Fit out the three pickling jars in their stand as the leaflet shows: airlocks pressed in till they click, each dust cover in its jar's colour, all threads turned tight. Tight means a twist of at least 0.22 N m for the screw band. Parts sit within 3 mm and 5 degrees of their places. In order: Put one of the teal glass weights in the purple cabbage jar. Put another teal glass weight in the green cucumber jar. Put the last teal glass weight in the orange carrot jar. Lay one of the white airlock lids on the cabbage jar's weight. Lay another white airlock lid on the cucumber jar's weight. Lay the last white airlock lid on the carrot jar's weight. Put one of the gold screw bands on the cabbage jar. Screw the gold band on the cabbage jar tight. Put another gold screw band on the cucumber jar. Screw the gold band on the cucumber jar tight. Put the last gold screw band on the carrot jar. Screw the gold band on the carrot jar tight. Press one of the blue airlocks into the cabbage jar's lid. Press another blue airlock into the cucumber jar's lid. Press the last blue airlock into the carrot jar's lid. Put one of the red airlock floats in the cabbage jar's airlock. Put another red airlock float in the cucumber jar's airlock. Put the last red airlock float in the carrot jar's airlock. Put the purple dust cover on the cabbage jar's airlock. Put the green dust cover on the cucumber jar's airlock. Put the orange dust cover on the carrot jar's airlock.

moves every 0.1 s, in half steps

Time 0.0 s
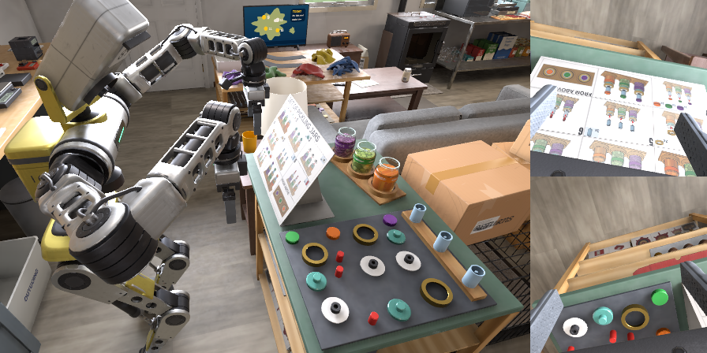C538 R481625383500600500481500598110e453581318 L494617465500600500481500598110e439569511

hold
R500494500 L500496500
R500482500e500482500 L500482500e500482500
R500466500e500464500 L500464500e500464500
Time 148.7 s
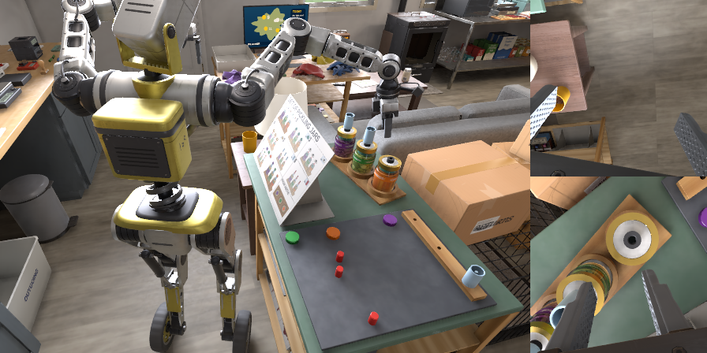C538 R604630472520598497484500401045e524560493 L426596545500600500401500511110e365548506

R535516383498500492500e552486465
R535520384498500490500e557490460
R537522384498500490500
R538524386498500490500
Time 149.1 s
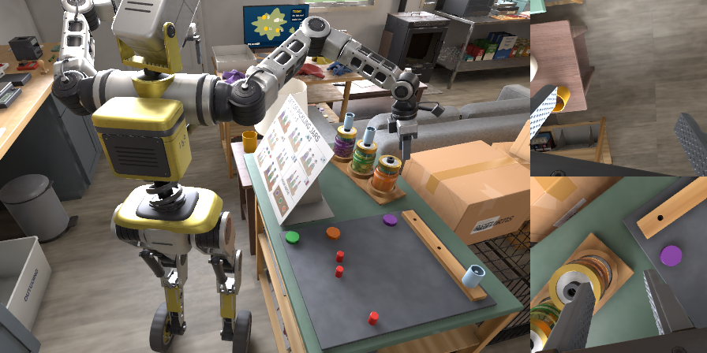C538 R611635447526596496485500401047e536558484 L426597545500600500401500511110e365548507

R536528386498502492500
R536530388498502492503
R536532388498500490500
R536532386498500490500
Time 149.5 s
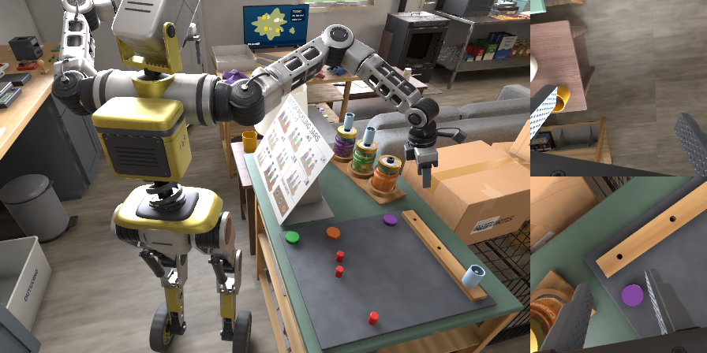C538 R619641423532595495484500401050e549560471 L426597545500600500401500511110e365548507

R536532388498500490500
R537536390500500490500
R537538390500500490500
R536538388498500490500
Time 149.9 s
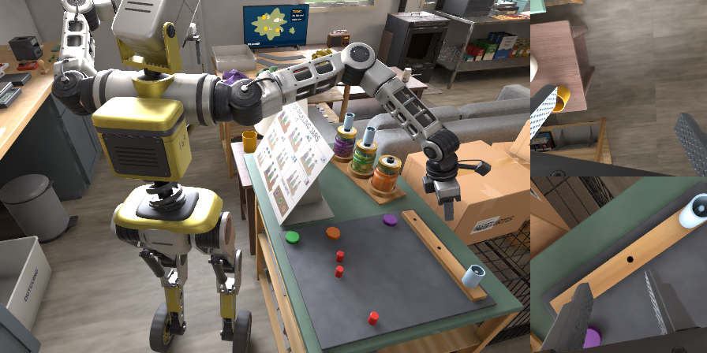C538 R626649399538592494484500401050e560567453 L426597545500600500401500511110e365548507

R537540390498500490500
R535542393498500492500
R535542401498500492500
R531538412498500492500
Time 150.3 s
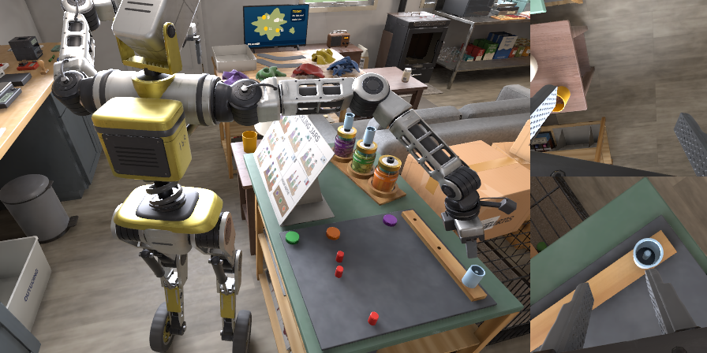C538 R633658376543590493485500401050e565578432 L426596545500600500401500511110e365548507

R524530436
R516522460
R511510483
R503502495
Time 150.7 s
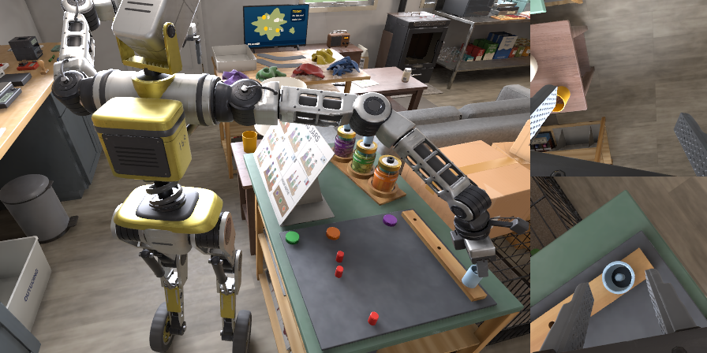C538 R636662369544589493485500401050e565585420 L426596545500600500401500511110e365548507

R500498500500500498500
R500500500
hold
R500502502
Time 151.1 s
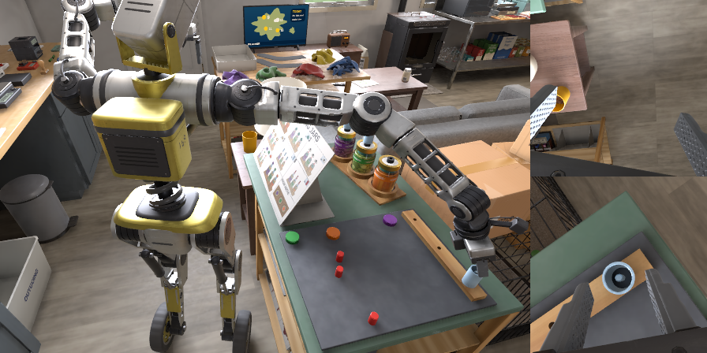C538 R636662369545589493484500401050e565585420 L426597545500600500401500511110e365548507

R498514502
R498528502
R504536499
R510534498
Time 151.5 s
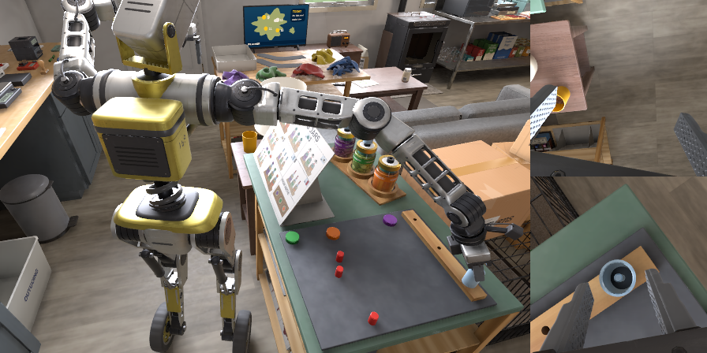C538 R637668369545589493485500401050e564587418 L426597545500600500401500511110e365548507

R514530497
R514528499
R510518500
R504506499
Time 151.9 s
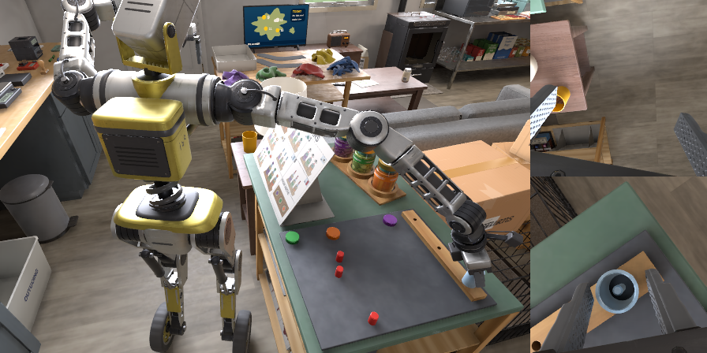C538 R639673369545589493485500401050e562592412 L426596545500600500401500511110e365548507

hold
R500498500500500500460
R500498500500500500460
R500500500500500500465
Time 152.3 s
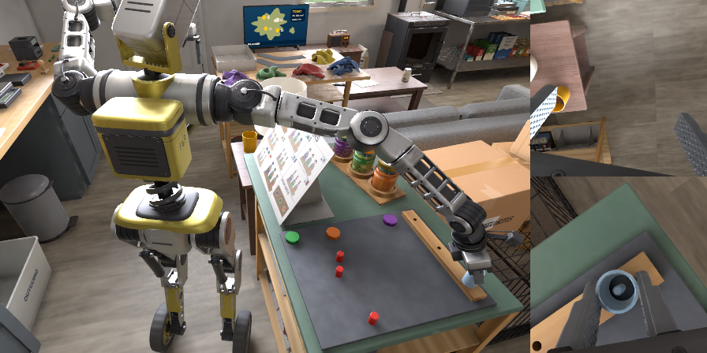C538 R639673369545589493484500401033e562592412 L426597545500600500401500511110e365548507

hold
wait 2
R500490500
R500482500
R500474500
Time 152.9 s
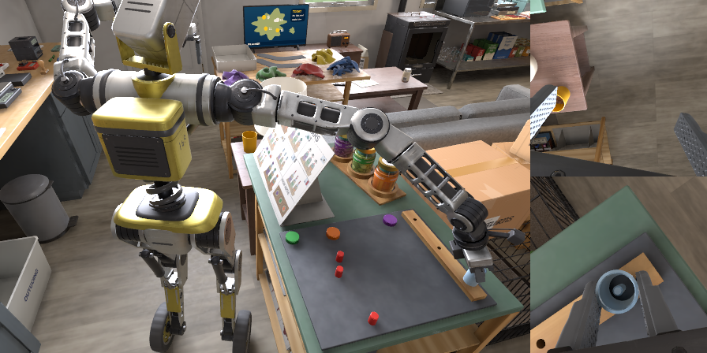C538 R639671369545589493484500401033e563591413 L426596545500600500401500511110e365548507

R498472502
R495470515
R490468533500496500500
R484462560500488500500
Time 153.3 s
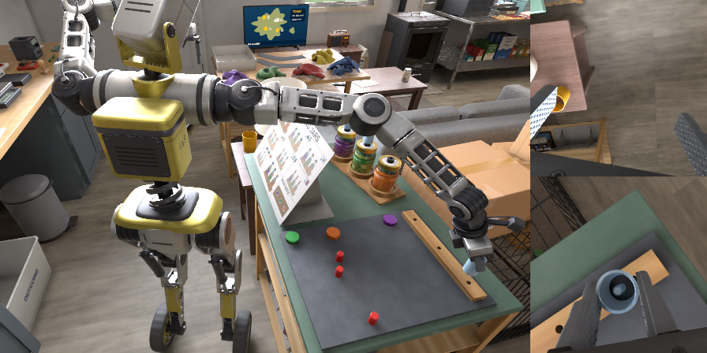C538 R637664373545589494487500401033e565586420 L426596545500600500401500511110e365548506

R477456584500480500500
R470452604500476500500
R468454611500474502500
R468456613500472502500
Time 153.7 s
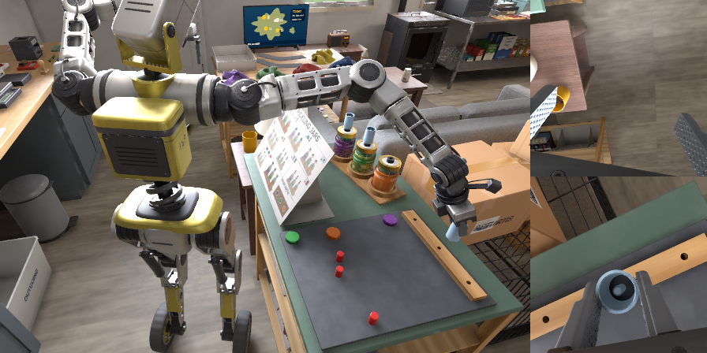C538 R631654395546589502504500400033e564573440 L426597545500600500401500511110e365548506

R468456615500472502500
R467456615500472502500
R467458615500472502500
R467460615500472502500
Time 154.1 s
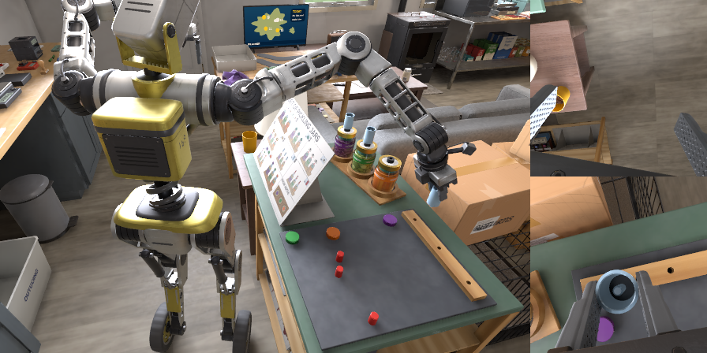C538 R625644420544589510524499403033e557561456 L426597545500600500401500511110e365548506

R467462617502472502500
R467462617502472500500
R467464615500474500500
R467466615500474500500
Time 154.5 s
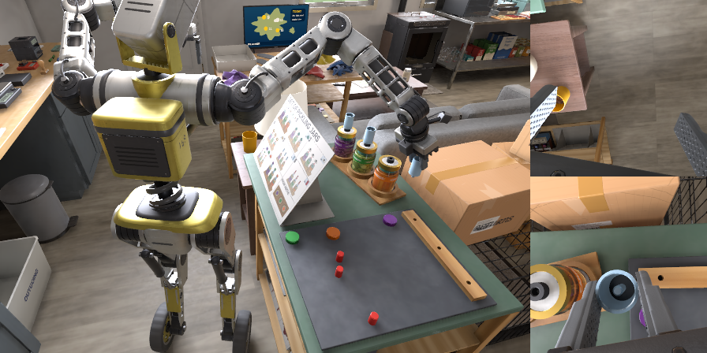C538 R618636444542589519543499410033e546552470 L426596545500600500401500511110e365548506

R467470615500474502500
R467480607500474502500
R472490594500478500500
R480504563500486500500
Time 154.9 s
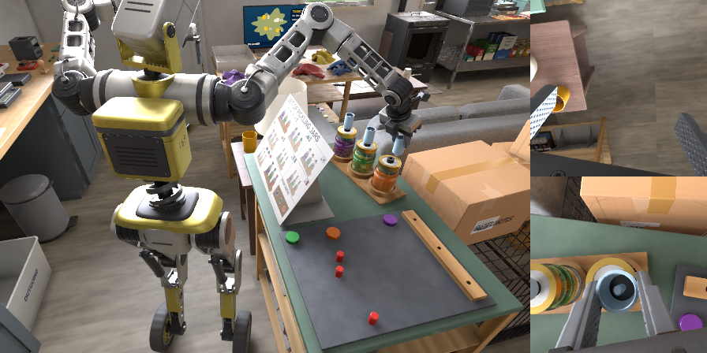C538 R612633466538589526558499418032e535549479 L426597545500600500401500511110e365548506

R489514535
R497512515
hold
R500500500
hold
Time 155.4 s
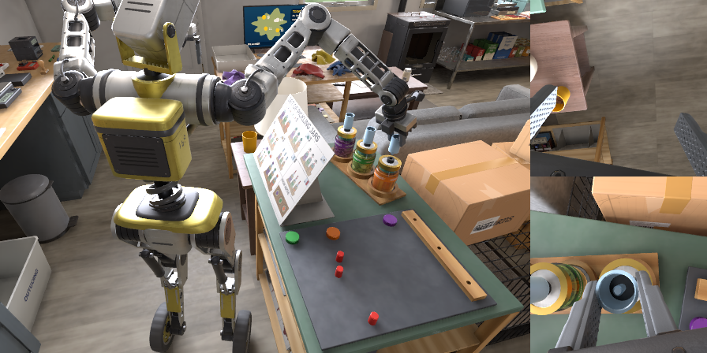C538 R611635469537589526559500419032e534549481 L426597545500600500401500511110e365548506

R500502498
R500512498
R500522500
R500524500
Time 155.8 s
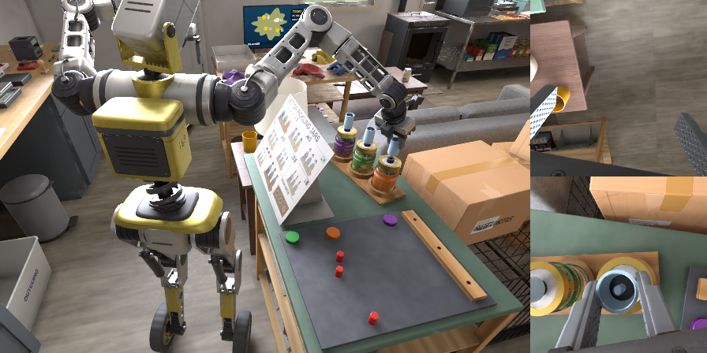C538 R611638469537589526559500419032e535550481 L426597545500600500401500511110e365548507

R500520500
R500518498
R500516500
R500512500
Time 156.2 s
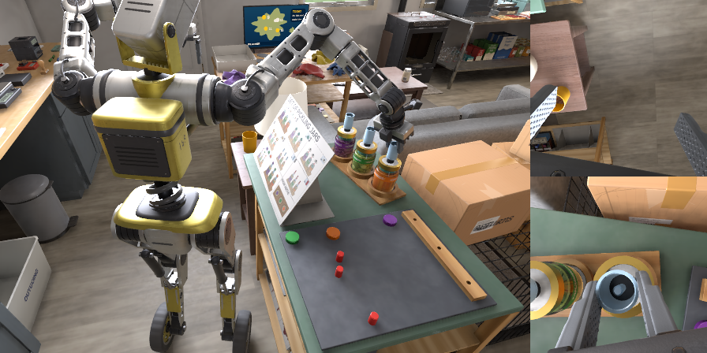C538 R611641469537589527559500419032e536552481 L426597545500600500401500511110e365548507

hold
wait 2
R500504498
R500508498
R500514500
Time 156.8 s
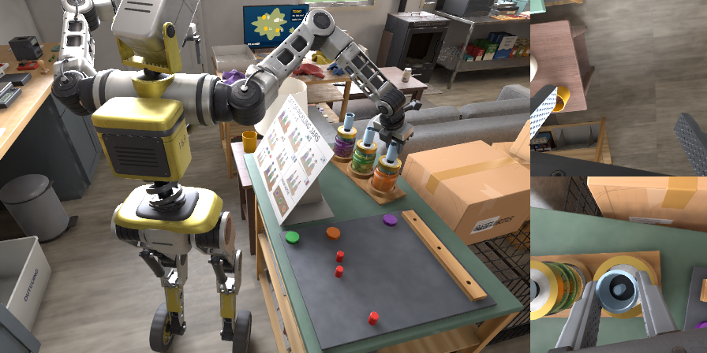C538 R611642469537589527559500419032e537553481 L425596545500600500401500511110e365548507

R500518500
R500522500
R500524498
R500524498
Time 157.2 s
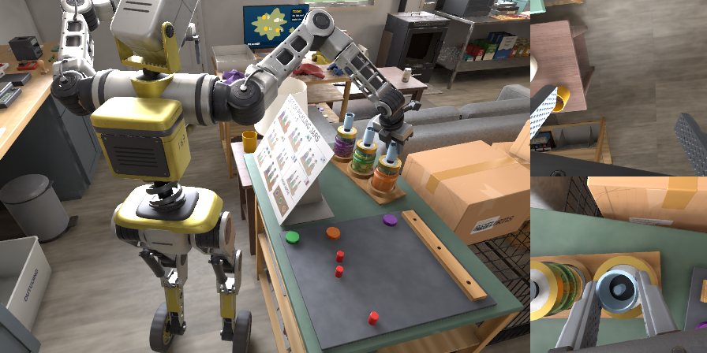C538 R611642469538588527559499419032e537553481 L425597545500600500401500511110e365548507

hold
hold
R500510498
R500498498
R500496500
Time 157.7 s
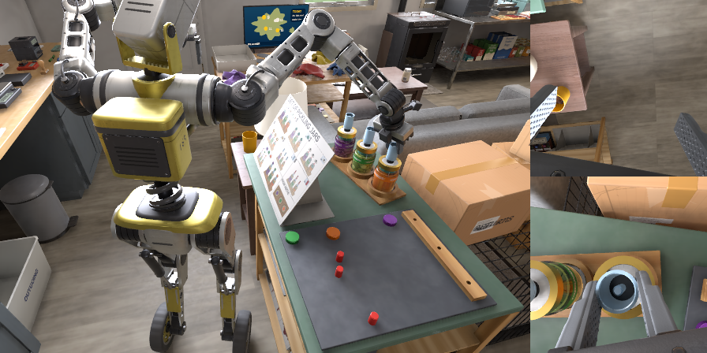C538 R611642469537589527559500419032e537553481 L426597545500600500401500511110e365548507

hold
hold
R500496498
hold
R500498498
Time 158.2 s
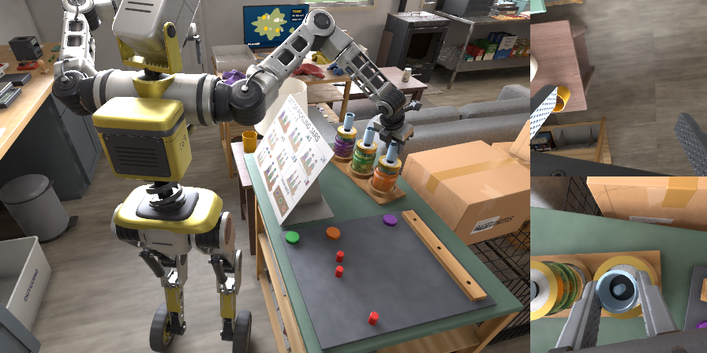C538 R611642469537589527559500419032e537553481 L426596545500600500401500511110e365548506

R500498498500500500512
hold
R498500500
hold
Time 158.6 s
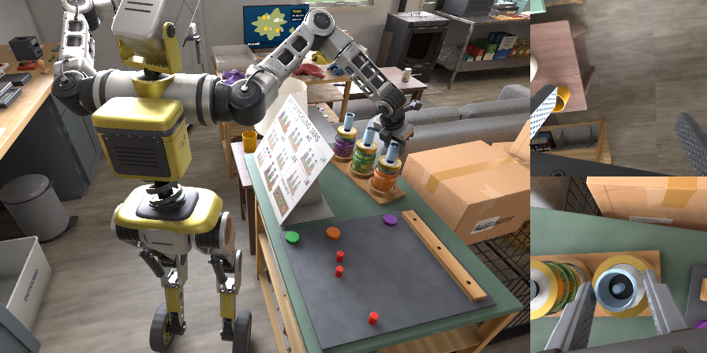C538 R611642469537589527559500419044e537553481 L426596545500600500401500511110e365548506

hold
R500500500
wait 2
R500486500
R500472500e489482496
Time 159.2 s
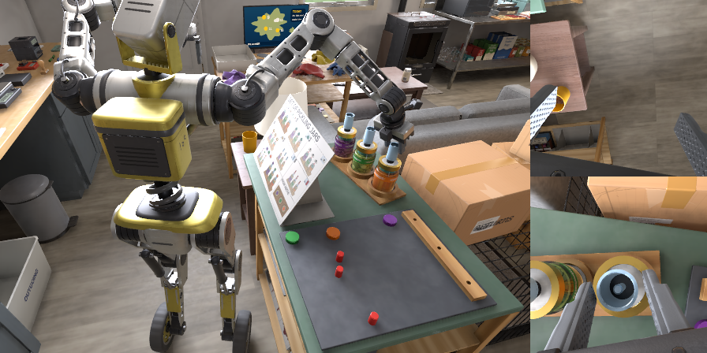C538 R611640469537589527559500419044e536552481 L426597545500600500401500511110e365548507

R500462500e487478497
R499460496
R495470485
R489484468
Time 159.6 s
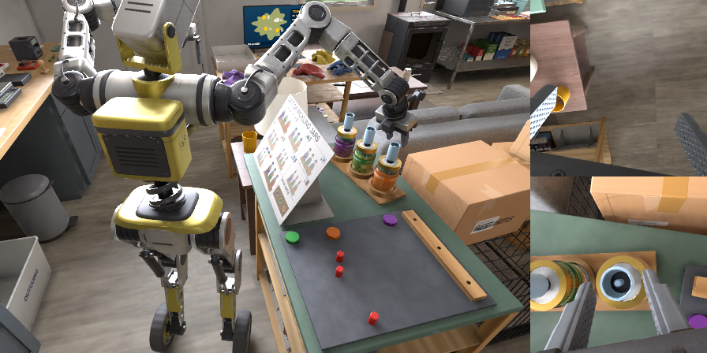C538 R610633467537589527559500419044e534548480 L426596545500600500401500511110e365548506

R479496439497502505500
R470506412493504507497
R465516397492504510500
R463522389492504512500
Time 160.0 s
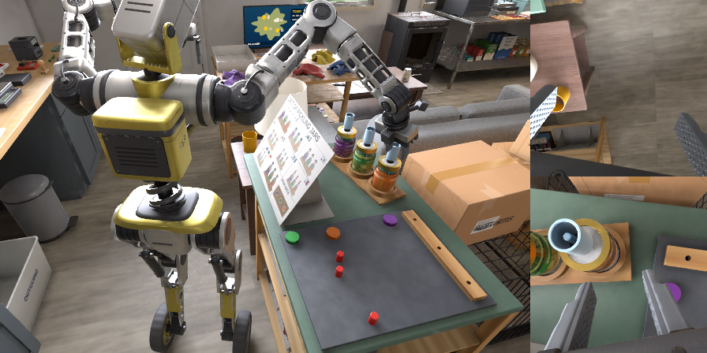C538 R603635448532592522557500418044e537547476 L426597545500600500401500511110e365548506

R464526385492506512500
R462528385494506509500
R463530387494504509500
R464532387492504512495
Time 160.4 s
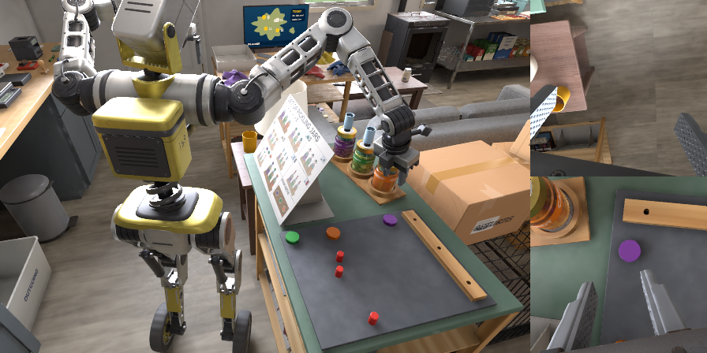C538 R595641423526595517554500416036e546549467 L426597545500600500401500511110e365548506

R466534386492506512500
R466534386492506512500
R464534387492504512500
R465534389492504510500
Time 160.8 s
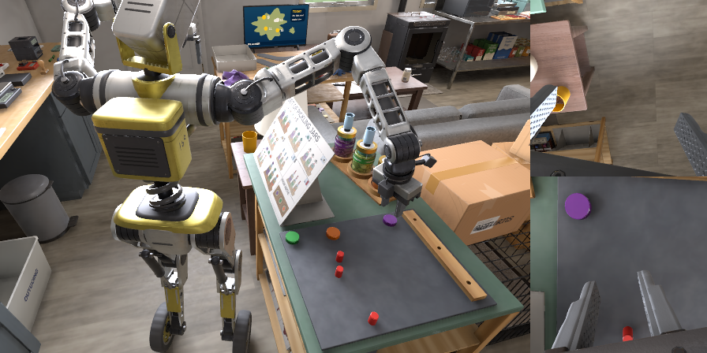C538 R588647402519598511551500414036e556557454 L426597545500600500401500511110e365548506

R465536389492506510500
R467538388492506512497
R467538388494504511500
R467540388494504511500
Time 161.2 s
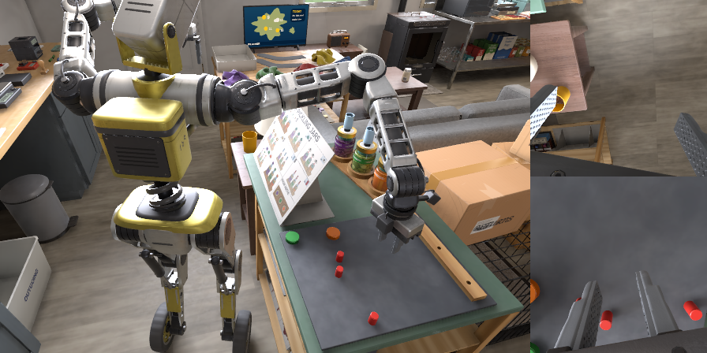C538 R580656375510599506547501412033e564569439 L426597545500600500401500511110e365548506

R467540390494506511500
R467540390492506510500
R469540398492504510500
R471538410494504509500
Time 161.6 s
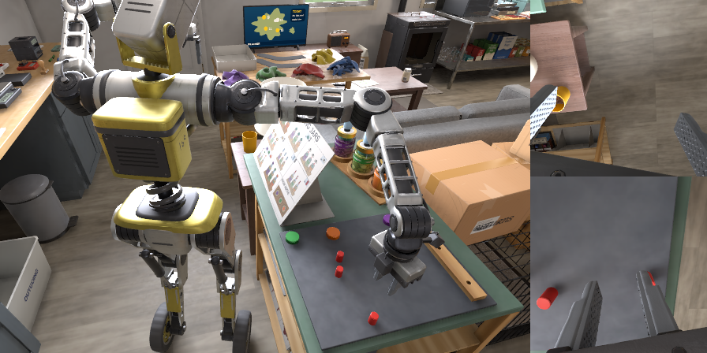C538 R573665353501600501544501410033e565583421 L426596545500600500401500511110e365548506

R480530435
R490522459
R496512482
R499504494
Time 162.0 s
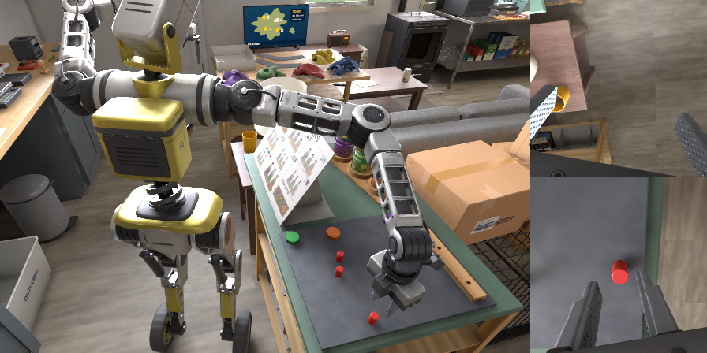C538 R570669345500600500544500410033e563589412 L426596545500600500401500511110e365548506

hold
hold
R496514499
R491530498
R489536496
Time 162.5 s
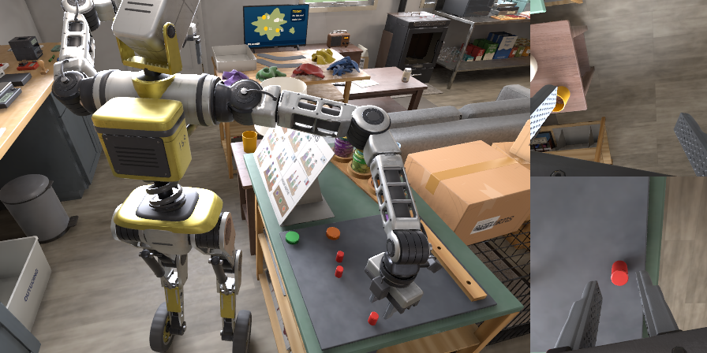C538 R570671345500600500544500410033e562590411 L426597545500600500401500511110e365548506

R493534495
R496530499
R498526498
R500516500
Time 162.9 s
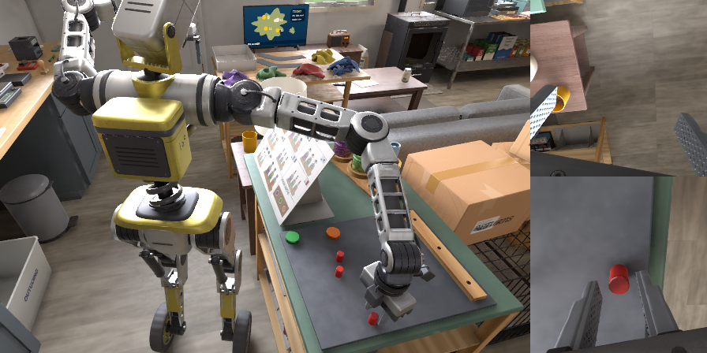C538 R568678344500600500544500410033e562593409 L426597545500600500401500511110e365548506

hold
hold
R498500500500500500467
hold
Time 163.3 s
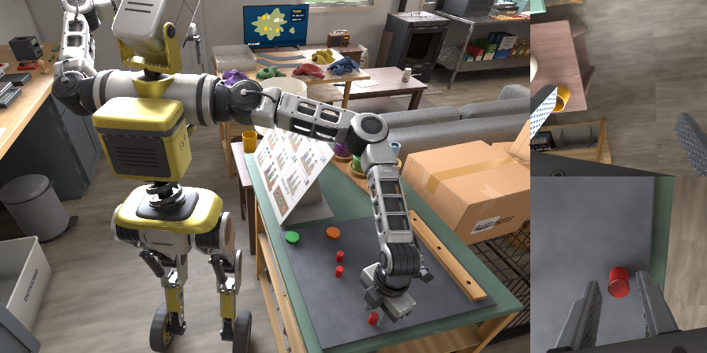C538 R568679344500600500544500410028e561593409 L426597545500600500401500511110e365548506

R500500500
hold
hold
hold
R500488500
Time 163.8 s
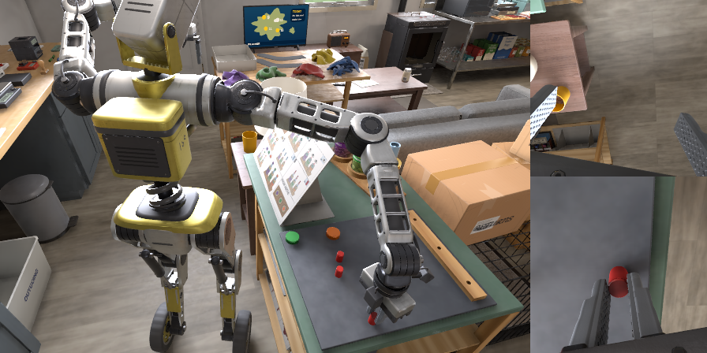C538 R568679344500600500544500410018e561593409 L426597545500600500401500511110e365548506

R500476502
R503472516
R506474538
R509470572
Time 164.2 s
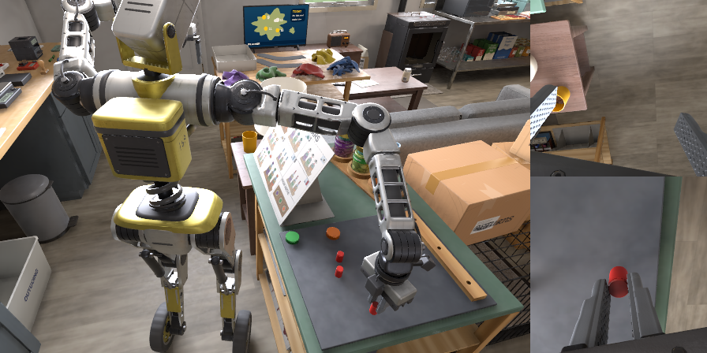C538 R569673350501600500544500410018e563589414 L426596545500600500401500511110e365548506

R512466598
R513462614
R513462622
R513462624
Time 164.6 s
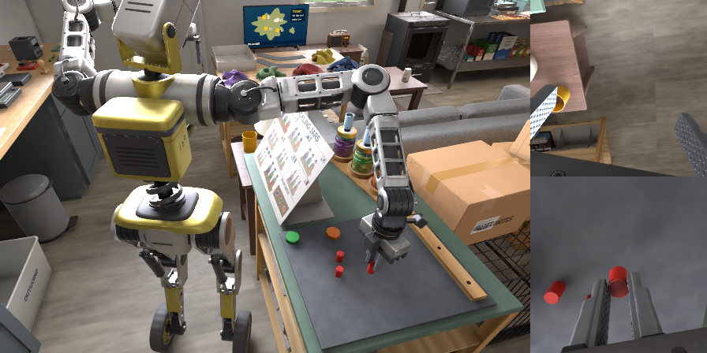C538 R572665374501600500544499410018e565573432 L426596545500600500401500511110e365548506

R513464624
R513464624
R513464624
R513462622
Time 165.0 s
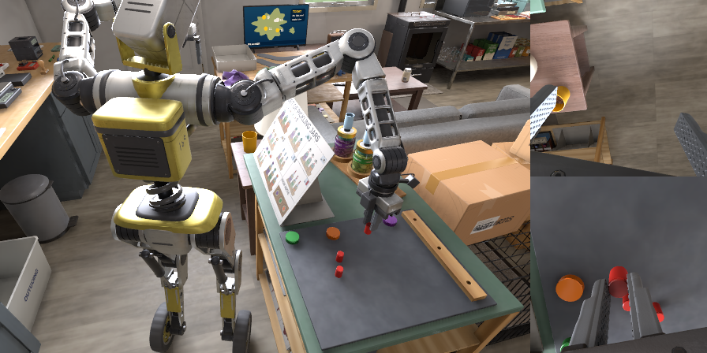C538 R575657401501600500544500410018e558558451 L426596545500600500401500511110e365548506

R513462622
R511464622
R511464624
R511464624
